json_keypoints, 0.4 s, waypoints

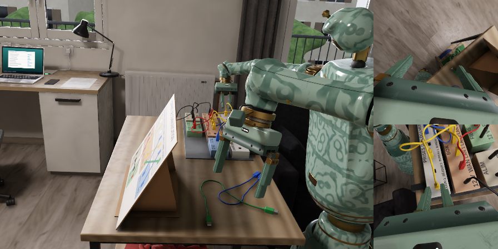R 348 -641 84, 1 64 -77, 100 -2 0, 24. L 503 343 237, 20 15 -97, 57 -82 -1, 110. Base. Camera 662 932 582, -7 -93 -36, -100 5 6
{"right": {"points": [347.1, -717.2, 176.9, 326.2, -640.3, 84.6, 369.9, -641.0, 84.4]}, "left": {"points": [479.3, 324.9, 352.9, 540.8, 290.2, 236.1, 466.1, 396.7, 237.6]}, "base": [0.0, 0.0, 0.000]}

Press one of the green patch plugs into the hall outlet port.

{"right": {"points": [340.9, -688.2, 252.0, 295.9, -619.0, 158.9, 360.9, -608.2, 158.8]}, "left": {"points": [479.1, 325.2, 352.9, 540.5, 290.4, 236.1, 465.9, 396.9, 237.5]}, "base": [0.0, -0.1, 0.000]}
